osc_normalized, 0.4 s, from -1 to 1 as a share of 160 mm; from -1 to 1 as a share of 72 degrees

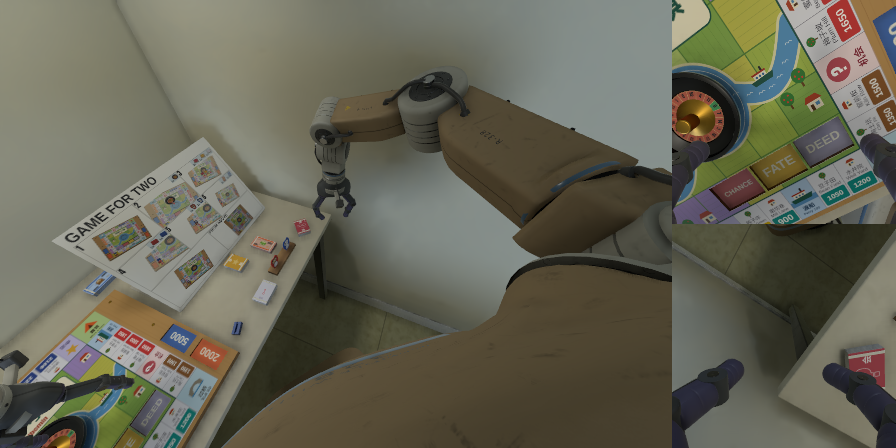R 495 -261 105, 0 0 -100, 34 94 0, 58, tips 0 -38 146, 0 37 146. L 304 361 107, 0 0 -100, 15 -99 0, 112, tips 0 65 146, 0 -64 146. Base. Camera 87 -36 633, 55 -31 -78, -49 -87 0

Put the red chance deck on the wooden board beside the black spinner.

[0.000, 0.000, 0.000, 0.000, 0.000, 0.000, 0.08, 0.000, 0.000, 0.000, 0.000, 0.000, 0.000, 0.080, -0.595, 0.002, 0.002, 0.003, 0.177, -0.77, 0.000, 0.000, 0.000, 0.000, 0.000, 0.000, 0.000, 0.000, 0.000]
